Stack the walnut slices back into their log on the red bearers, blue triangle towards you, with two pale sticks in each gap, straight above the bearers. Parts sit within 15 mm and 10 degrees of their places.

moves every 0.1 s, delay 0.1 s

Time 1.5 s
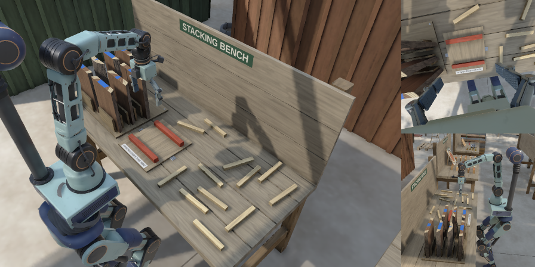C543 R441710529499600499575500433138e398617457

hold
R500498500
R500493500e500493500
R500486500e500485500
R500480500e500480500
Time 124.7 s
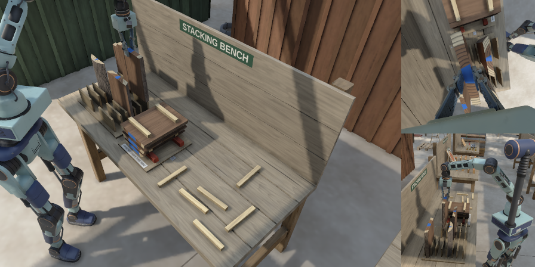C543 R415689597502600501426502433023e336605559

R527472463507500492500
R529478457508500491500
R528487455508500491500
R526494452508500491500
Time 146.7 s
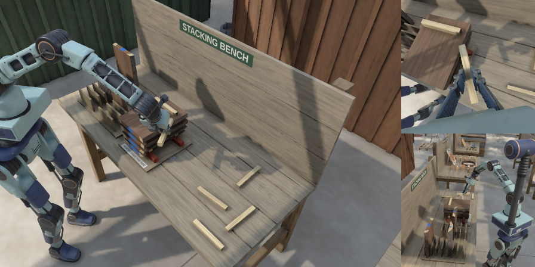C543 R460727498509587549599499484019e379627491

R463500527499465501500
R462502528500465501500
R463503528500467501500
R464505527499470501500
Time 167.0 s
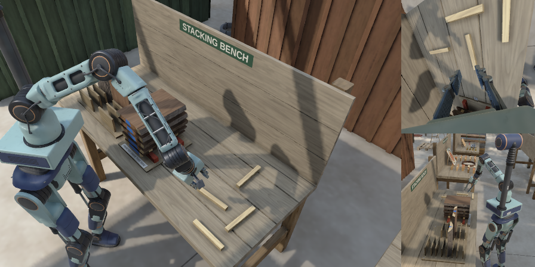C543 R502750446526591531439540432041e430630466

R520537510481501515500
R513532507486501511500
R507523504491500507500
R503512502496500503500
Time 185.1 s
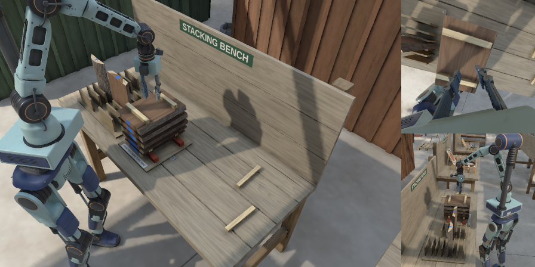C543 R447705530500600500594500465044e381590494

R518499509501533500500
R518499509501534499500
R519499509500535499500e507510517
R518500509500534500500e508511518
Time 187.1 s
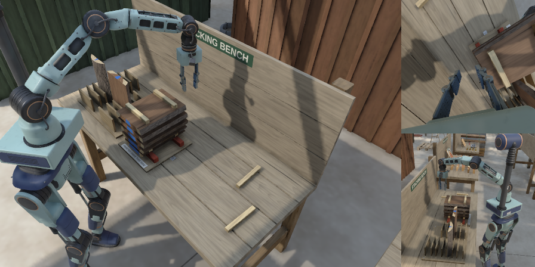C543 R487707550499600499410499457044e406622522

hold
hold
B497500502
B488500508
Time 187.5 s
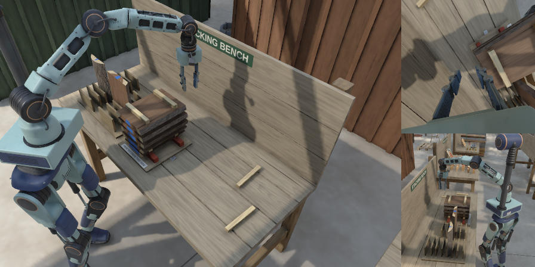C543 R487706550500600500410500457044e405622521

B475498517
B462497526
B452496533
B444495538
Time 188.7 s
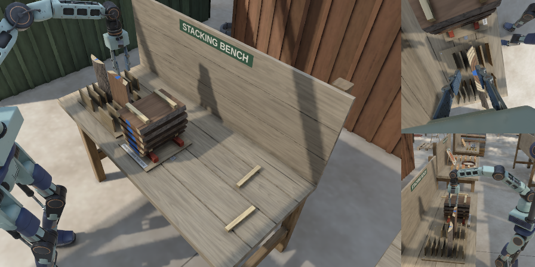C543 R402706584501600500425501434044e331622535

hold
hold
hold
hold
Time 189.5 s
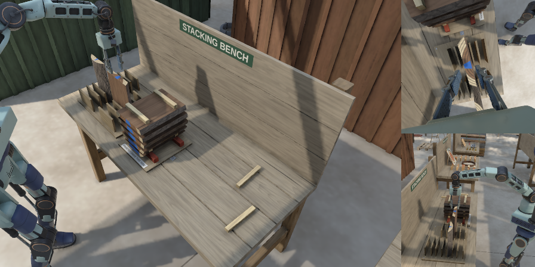C543 R396707586500600500426500433044e326622535

R503521497500501500500
R503526498
R501525499
R500521500
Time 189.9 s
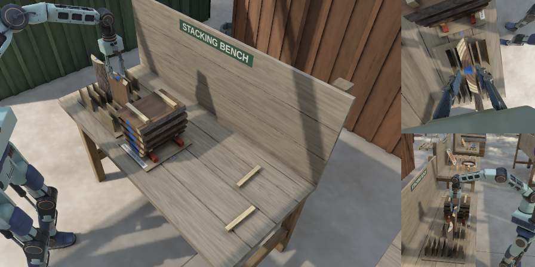C543 R397715585500600500426500433044e327624536

R500516501
R500509500
hold
hold
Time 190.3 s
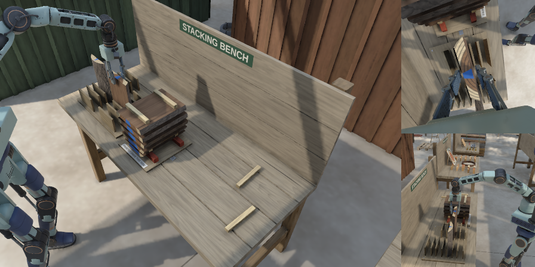C543 R397721585500600500426500433044e327626537

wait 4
R501500500
hold
hold
hold
R500500500500500500460
R500500500500500500460
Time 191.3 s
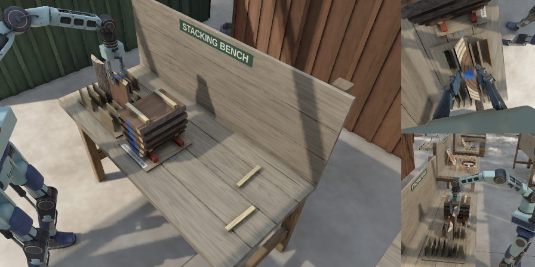C543 R397721585500600500426500433044e327626537

R500500500500500500460
R500500500500500500465
hold
hold
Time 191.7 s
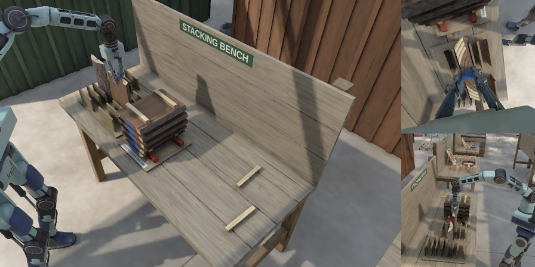C543 R397721585500600500426500433024e327626537

hold
hold
R500492500
R499479500
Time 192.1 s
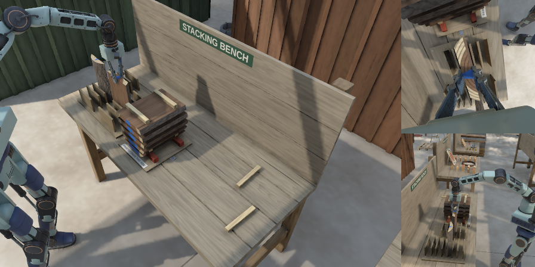C543 R397721585500600500426500433023e327626537

R500462500
R500449499
R500446499
R500448500
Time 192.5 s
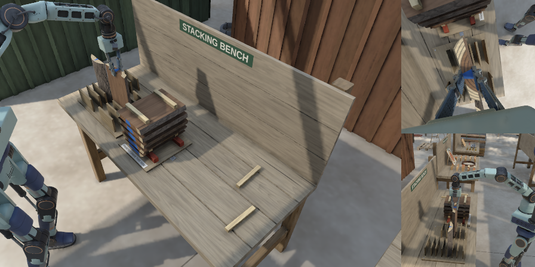C543 R397708585500600500426500433023e327622534

R502450496501500499500
R507451489502500497500
R510450482504500496500
R512448480505500494500e491476482
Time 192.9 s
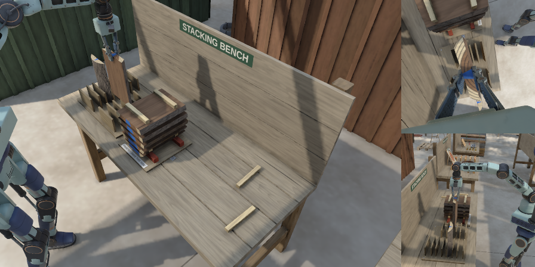C543 R398686583501600501426502433023e326616530

R515450477506500493500
R517454476506500493500
R523459471507500492500
R528468466507500492500
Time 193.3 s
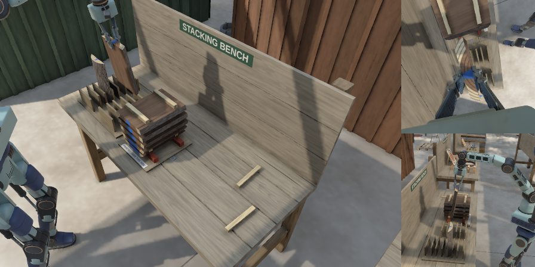C543 R405665573511599510427515434023e323606520

R533478463507500492500
R537490464507500491500
R542498464507500491500
R541504467506500492500
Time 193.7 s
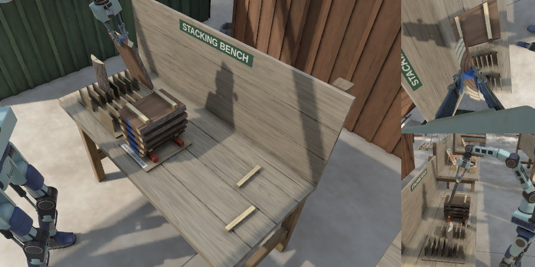C543 R419656558523595521430531436023e322598509

R543508468506500492500
R542511469506500492500
R536510473505501494500
R528509479503501495500e515507496
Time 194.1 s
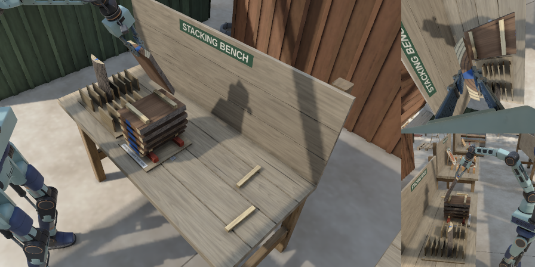C543 R438660544533589531434545439023e329598502

R517506489502500497500e509505499
hold
R500497500501500498500
hold
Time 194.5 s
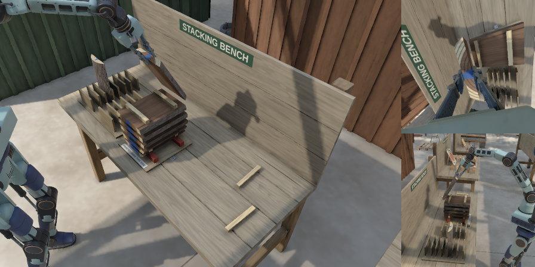C543 R447664537536587533435549441023e334601501

R499497500
R499503498502500498500
R498512496503500497500
R495517494504500497500
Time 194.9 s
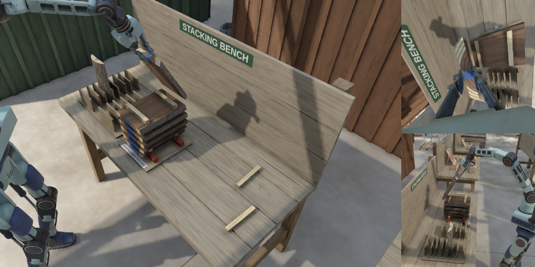C543 R447665537537587533436550441023e333600501

R492517491505500496500
R489515488505500494500
R486513486506500494500
R484513485507499493500
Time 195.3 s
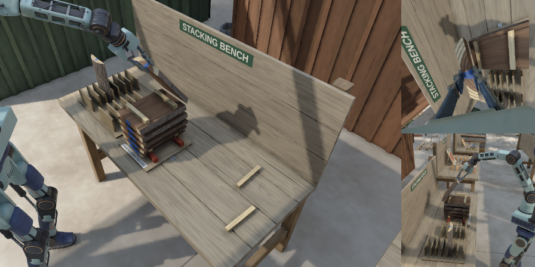C543 R444674534543581539440558445023e328595496

R482516483508499492500
R481516483508500492500
R482516485508500492500
R484517487507500493500
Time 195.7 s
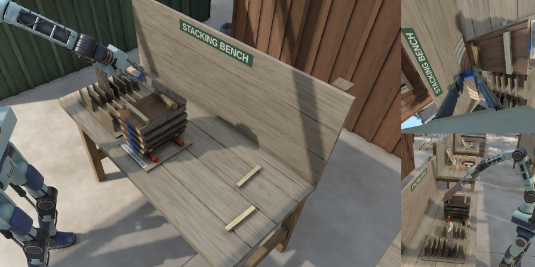C543 R436681527553570548448571453023e323590485

R486517488507499494500
R487521490506499493500
R485525489507499492500
R485529489509499491500e527514506
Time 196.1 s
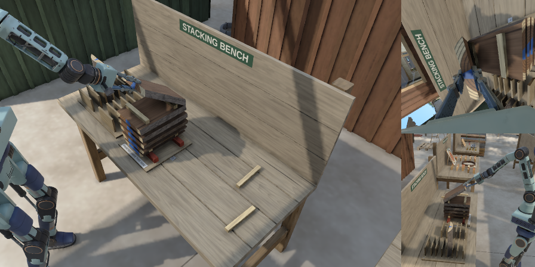C543 R430689521561557556458582462023e323589480

R487531489511499489500e539522508
R489531491511499488500
R491533491511500488500
R492532493511500489500
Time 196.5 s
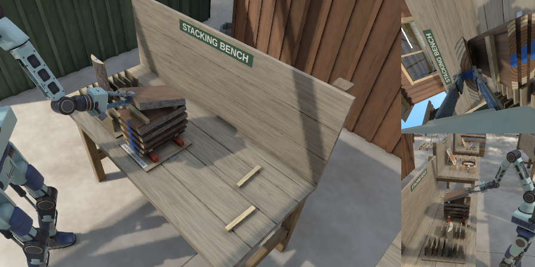C543 R424703516570533564475594478023e341599482

R494529495510500490500
R496524496509499491500
R497519497507499493500
R498513499504500496500
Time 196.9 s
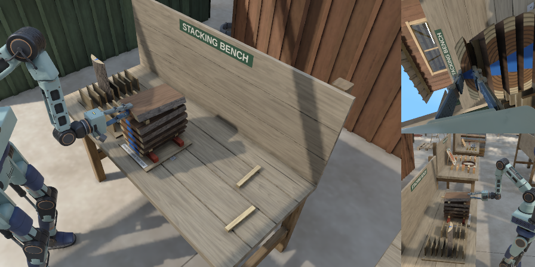C543 R421716513574509567494600494023e364623481

R498509500503500497500e511520493
R499506500502500498500e507513491
hold
R500501500
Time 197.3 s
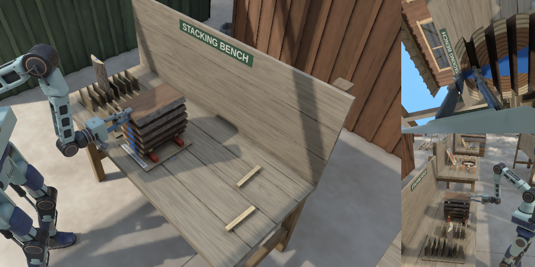C543 R421721513574500567500600500023e370634478

hold
hold
R500501500500500500510
R500501500500500500508
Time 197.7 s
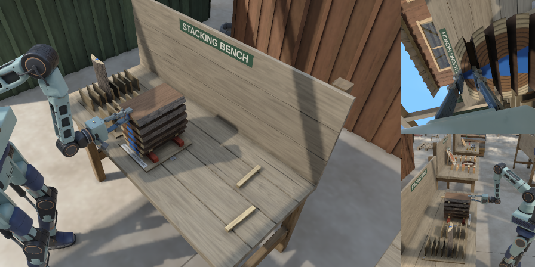C543 R421721513574500568500600500023e370633477

hold
hold
R495502495e501502491
R485503487e502502475
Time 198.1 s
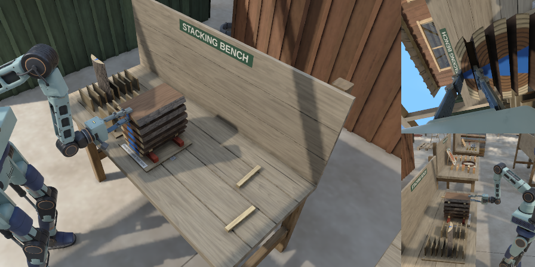C543 R421721513574500568500600500031e370634477

R481502479e501499466
R484500476499500502500e498495470
R495501475495496504500
R508503470490490507500
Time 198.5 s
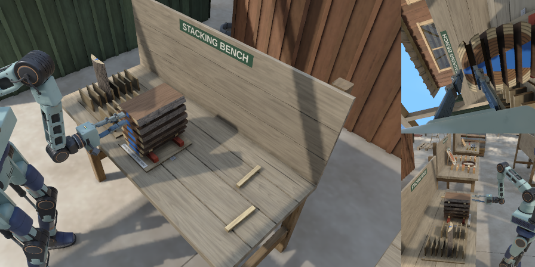C543 R414722504574503568497600498031e370633466

R519504465485484510500
R525505460480480511500
R527509462476478510500
R530514467474478509500
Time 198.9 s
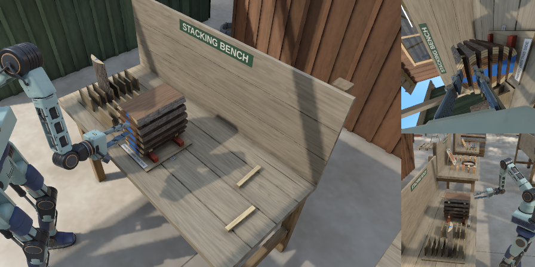C543 R422723488552530580488595472031e364623462

R532519476474478506500
R532524486474478503500e515526519
R533528495474478500500
R532529504475478498500
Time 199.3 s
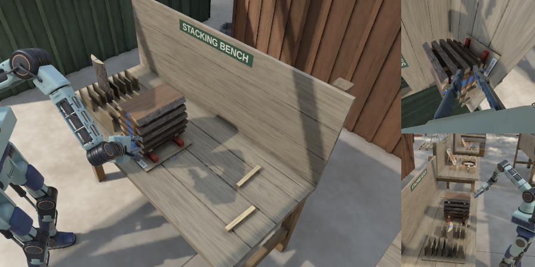C543 R436733478520564574497576435031e368629467

R531529510475478495500
R530530515476477492500
R529531518477477489500
R529533521478477486500
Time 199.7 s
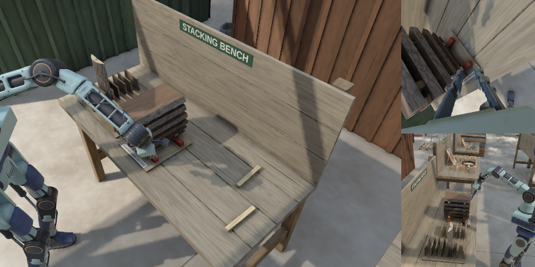C543 R450745482505587549529546416031e374644477

R529535523480478485500
R526537522482479484500e499525532
R522536519486481485500e498524527
R514531514491486488500e499519519
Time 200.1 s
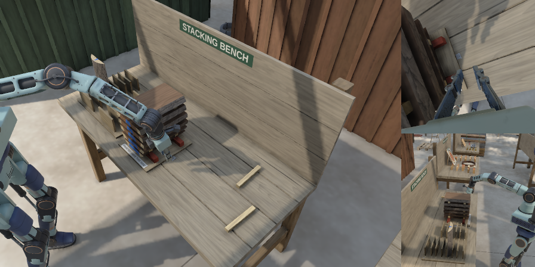C543 R463760490513596525562511423031e375656489

R507522508495492492500e498509512
R501511504
R500503502500499499500
hold
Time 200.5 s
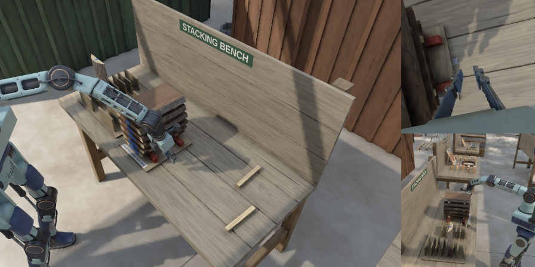C543 R466767493519596519571500429031e374662494

hold
hold
B501500500
B506498500
B514495500
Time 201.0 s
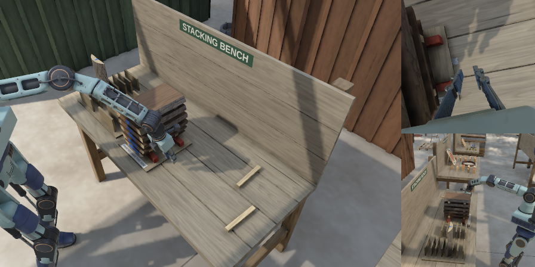C543 R466767493519596520571500429031e375662494

B525492500
B535488500
B543485500
B549483500
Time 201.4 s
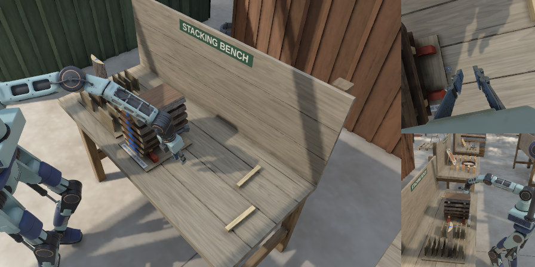C543 R479767491520596520571500429031e385662492

B555481500
R500501500 B559480500
B562479500
B563478500
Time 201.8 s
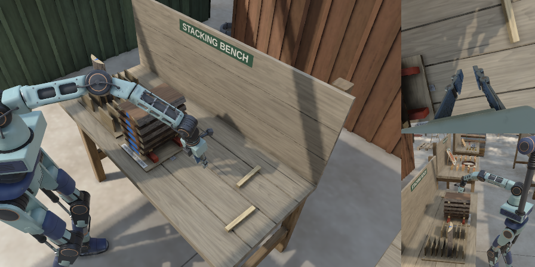C543 R504767486519596520571500429031e409662488

B562479500
B559480500
B554482500
B548484500
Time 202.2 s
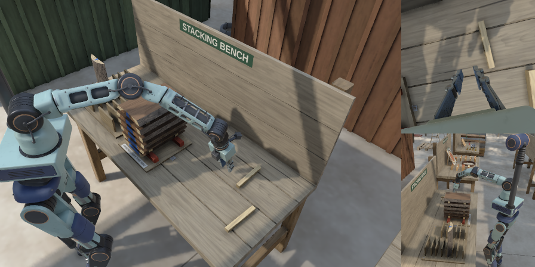C543 R532767480519596520571500429031e438662482

B541486500
B532489500
B523492500
B513495500
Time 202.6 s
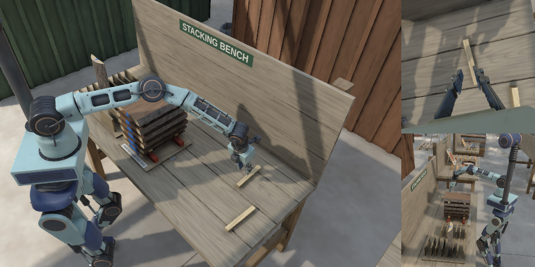C543 R550767477519596520571500429031e457662478

hold
hold
hold
hold
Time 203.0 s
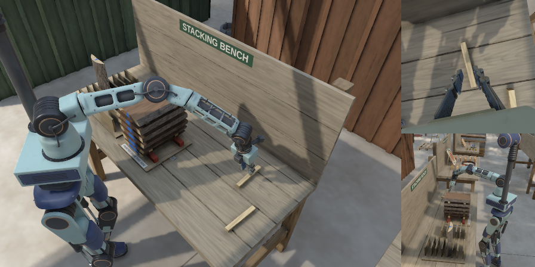C543 R551767476519596520571500429031e460662478

hold
hold
R503511502500500500510
R505521503
R506526504500501500500
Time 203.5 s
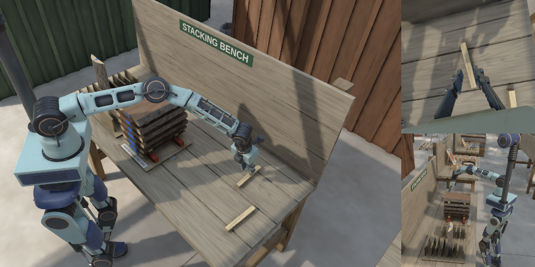C543 R552769477519596520571500429032e461663477

R506524505
R504520504
R503516502
R502508502
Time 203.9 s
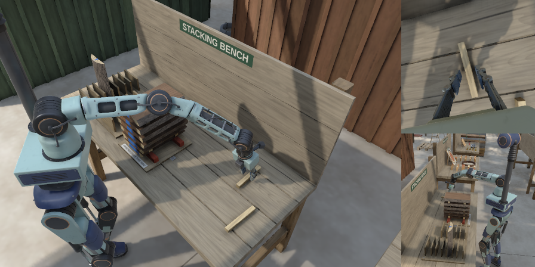C543 R554779479519596520570500429041e462674474

R501502501
hold
hold
hold
hold
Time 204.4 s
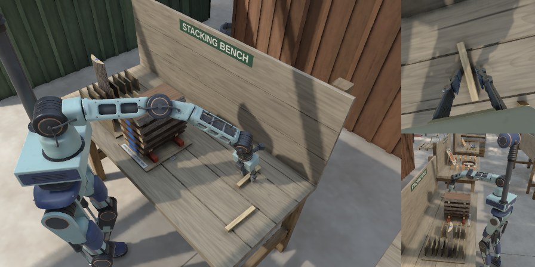C543 R555781479520596520570500429041e462677473

hold
hold
R499500500500500500460
hold
R500500500
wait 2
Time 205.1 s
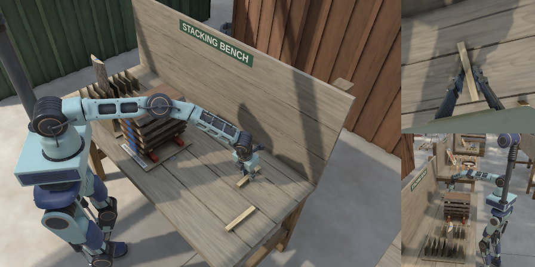C543 R555781479520596520570500429020e462676474

hold
hold
hold
R499494500
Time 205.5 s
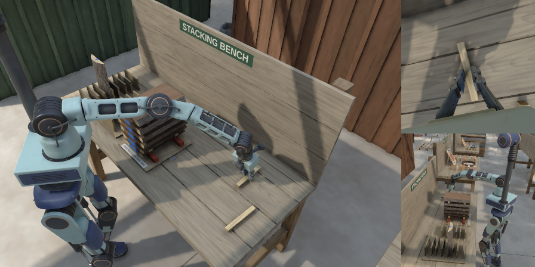C543 R555781479520596520570500429019e462676474

R497484500500499500500
R492474505500496500500
R482469513499493500500
R475467521499490501500e488459526
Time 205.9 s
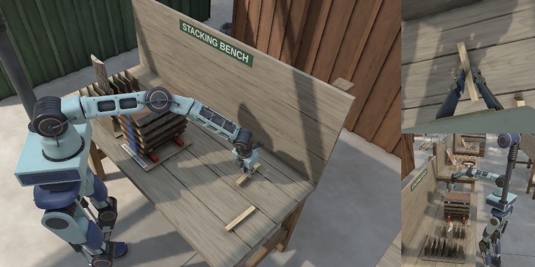C543 R553775480520596520572500431019e461669476

R471463525500487501500e485458525
R470462526500485501500
R470462527500484501500
R469463527499483501500
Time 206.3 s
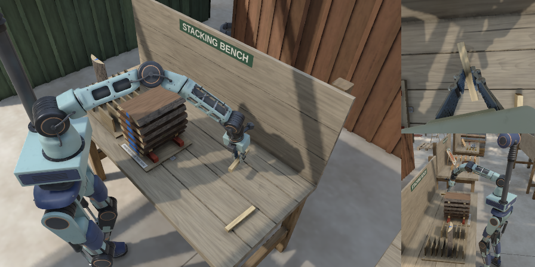C543 R541760490516596523583499445019e455649487

R470463526499482501500
R469462526500482501500
R469463526500482501500e478470510
R470464527500481501500e477473510
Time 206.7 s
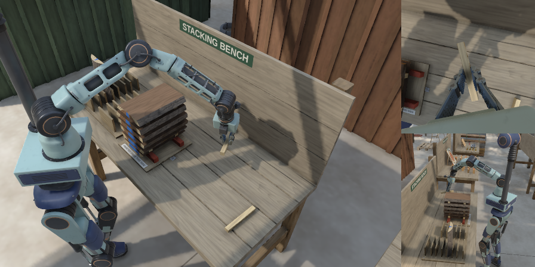C543 R528743501509596526595499468019e446632492

R470463527500481501500e477474507
R470463525500481501500
R469464525500481501500
R469464526500481500500
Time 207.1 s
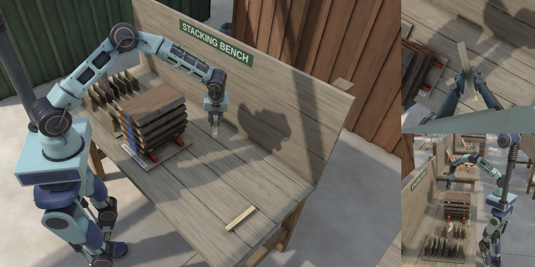C543 R514727513502596528600500496019e435620495

R469464526499481500500
R467466525499482501500
R465470526500482501500e476483503
R461476526500482501500e475484504
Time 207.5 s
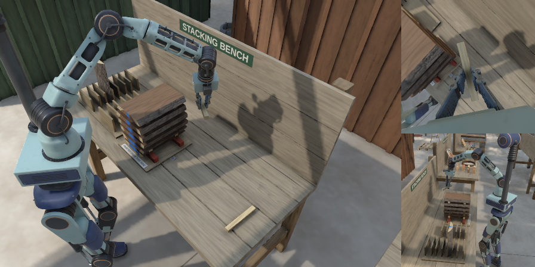C543 R500712524494596526597500524019e424610496

R457482527500483501500e474484502
R455490525500484501500e475485500
R453496524500484501500e476487500
R452501523500485500500e476489500
